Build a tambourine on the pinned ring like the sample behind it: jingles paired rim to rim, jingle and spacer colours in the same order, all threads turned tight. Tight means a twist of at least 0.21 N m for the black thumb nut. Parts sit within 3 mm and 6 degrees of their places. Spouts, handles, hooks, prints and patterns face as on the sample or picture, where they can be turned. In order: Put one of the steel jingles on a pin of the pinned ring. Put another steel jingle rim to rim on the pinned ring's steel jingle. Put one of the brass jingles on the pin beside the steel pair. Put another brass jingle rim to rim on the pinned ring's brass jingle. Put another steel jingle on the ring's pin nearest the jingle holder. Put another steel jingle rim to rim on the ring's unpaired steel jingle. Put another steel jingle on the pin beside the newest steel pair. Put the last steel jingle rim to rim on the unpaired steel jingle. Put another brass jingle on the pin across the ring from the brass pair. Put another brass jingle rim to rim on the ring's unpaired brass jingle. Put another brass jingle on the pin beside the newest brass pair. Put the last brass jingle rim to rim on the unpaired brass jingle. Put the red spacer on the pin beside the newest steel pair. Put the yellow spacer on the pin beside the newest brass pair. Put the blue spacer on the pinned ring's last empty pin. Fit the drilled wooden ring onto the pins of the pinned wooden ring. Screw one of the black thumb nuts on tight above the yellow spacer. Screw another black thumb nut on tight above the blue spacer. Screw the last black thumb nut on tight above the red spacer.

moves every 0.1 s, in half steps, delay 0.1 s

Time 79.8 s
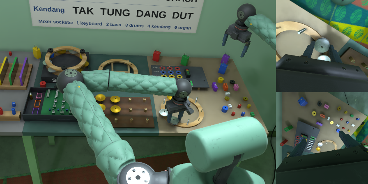C542 R648726588500600500566500425110e714696483 L575791518500600500406500466048e451726502

L500504498
hold
hold
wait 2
L500484498
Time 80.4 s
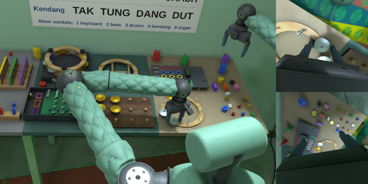C542 R648726588500600500566500425110e714696483 L575791518500600500406500466060e451727502

L499466498
L492446498
L479438501
L454448504e465478473
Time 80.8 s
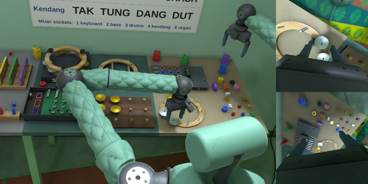C542 R648726588500600500566500425110e714696483 L575785518500600500406500466060e450724501

L429470506e442486458
L408488507e425498444
L395498511
L391500512
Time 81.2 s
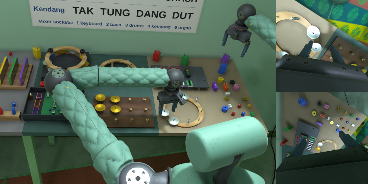C542 R648726588500600500566500425110e714696483 L561777519500600500406500466060e438721492

L389502511
L393500512e430514428
L391500512e435508425
L393500510e438508424
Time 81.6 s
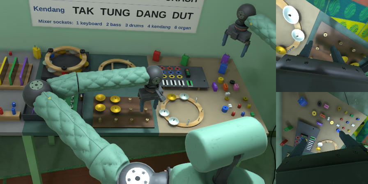C542 R648726588500600500566500425110e714696483 L538777522500600500406500466060e421724476

L391502510
L391500512
L393500512
L391500512
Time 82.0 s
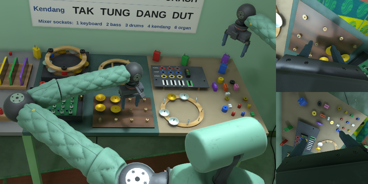C542 R647726588500600500566500425110e714696483 L515777525501600500406500466060e408727459

L393500510e462508432
L399500512e469506439
L409502510e478506452
L431512507
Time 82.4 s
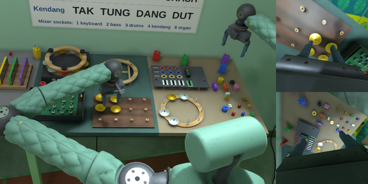C542 R647726588500600500566500425110e714696483 L493777528501600500406501466060e399729443

L454518504
L479520501
L492522498
L500516498
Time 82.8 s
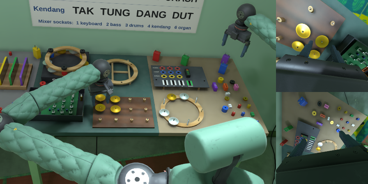C542 R648726588500600500566500425110e714696483 L482780529500600500406500466060e396731436

L502510499
hold
hold
hold
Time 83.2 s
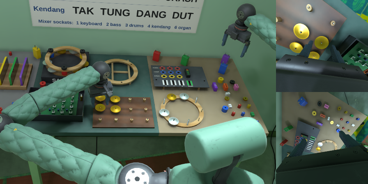C542 R647726588500600500566500425110e714696483 L482783529500600500406500466060e396732436

hold
hold
L503500497
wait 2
L502498499
hold
L502502499
L500512498
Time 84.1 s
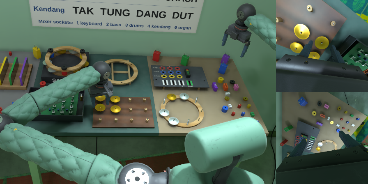C542 R648726588500600500566500425110e714696483 L482783529500600500406500466060e396731436

L500520498
L500524498
L502522499
hold
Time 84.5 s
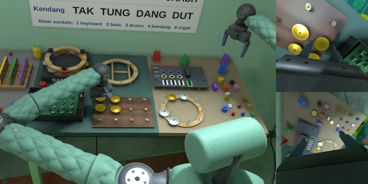C542 R648726588500600500566500425110e714696483 L482786529500600500406500466060e396732436

L502504499
hold
L501500496502500500484
hold
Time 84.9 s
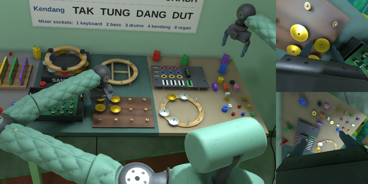C542 R648726588500600500566500425110e714696483 L482788529500600500406500466060e396733436

hold
hold
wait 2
L502490499500500500494
L502474499
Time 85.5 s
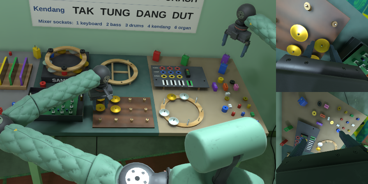C542 R648726588500600500566500425110e714696483 L482788529500600500406500466048e396733436

L511458498
L523450497
L548456495e517480541
L578478493e529478562
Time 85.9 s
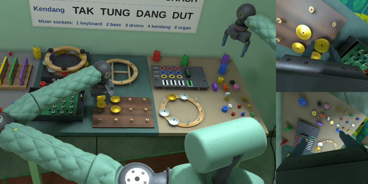C542 R648726588500600500566500425110e714696483 L484780529500600500406500466048e397731437

L602492493
L612500493
L618498494
L619500493e560484596
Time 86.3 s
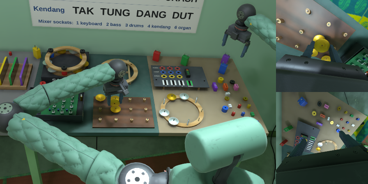C542 R648726588500600500566500425110e714696483 L503777528500600500406500466048e403728450

L619502491e564482595
L617500492
L619500493
L617500492
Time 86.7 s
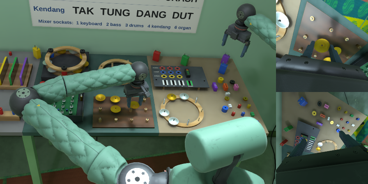C542 R648726588500600500566500425110e714696483 L527777527500600500406500466048e415724469

L615500492e583488587
L615500492e587486584
L617500492e592486581
L617502492e597490578
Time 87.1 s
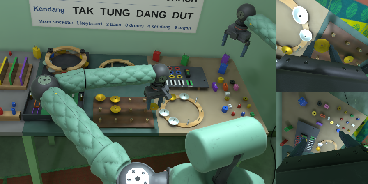C542 R648726588500600500566500425110e714696483 L551777526500600500406500466048e432722486

L617500492e602496575
L617500492e605496569
L615502492e605494561
L614500494e608498558
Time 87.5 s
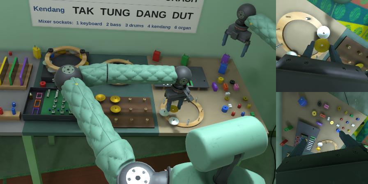C542 R648726588500600500566500425110e714696483 L576777524500600500406500466048e452720502

L612498493e611496552
L609502492
L590514492
L564528496
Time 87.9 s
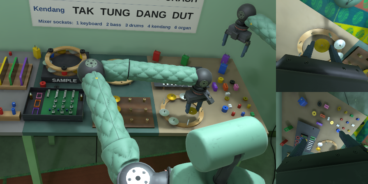C542 R648726588500600500566500425110e714696483 L599777523499600500406500466048e474718512

L533536497
L513536497
L500526498
L498514500
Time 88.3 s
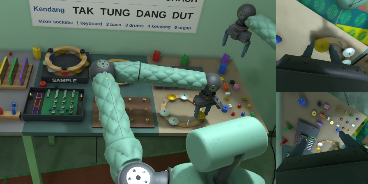C542 R648726588500600500566500425110e714696483 L609784522500600500406500466048e483722516

L499506498
hold
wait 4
L496502499
L494502499
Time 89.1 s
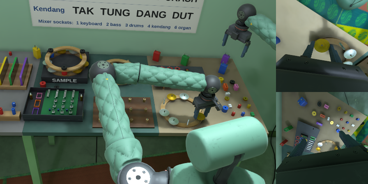C542 R648726588500600500566500425110e714696482 L609785523500600500406500466048e483723516

Le498498500
L499500498
hold
hold
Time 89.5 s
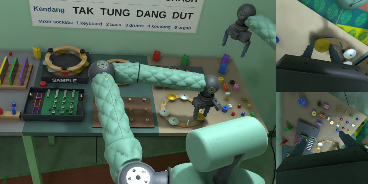C542 R648726588500600500566500425110e714696483 L608786523500600500406500466048e483722516

L500504498
L502508499
L500510498
L499512498
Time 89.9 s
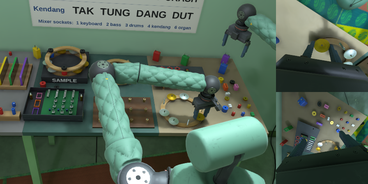C542 R648726588500600500566500425110e714696483 L609786523500600500406500466048e483723516

L499512498
L499512498
L499512498
L498512500
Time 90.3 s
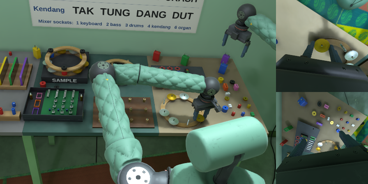C542 R648726588500600500566500425110e714696483 L609788523500600500406500466048e483724516

L498512500
L500512498
L500512498
L499510498500500500511
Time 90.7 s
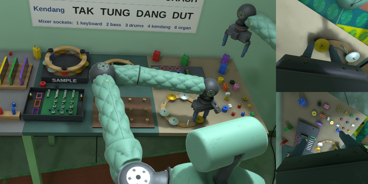C542 R648726588500600500566500425110e714696482 L609791523500600500406500466048e483725516

L499506498
hold
hold
hold
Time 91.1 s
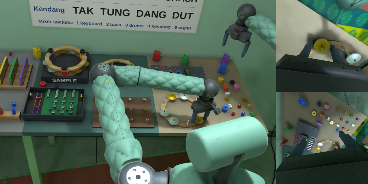C542 R648726588500600500566500425110e714696482 L609792522500600500406500466059e484726516

hold
L498484500
L496466499
L490444498e495470495
L480436499
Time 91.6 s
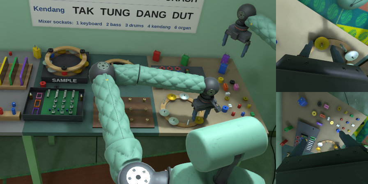C542 R648726588500600500566500425110e714696482 L608788523500600500406500466059e483724516

L452446501
L425468503
L403490504e415500466
L394498506e405506459
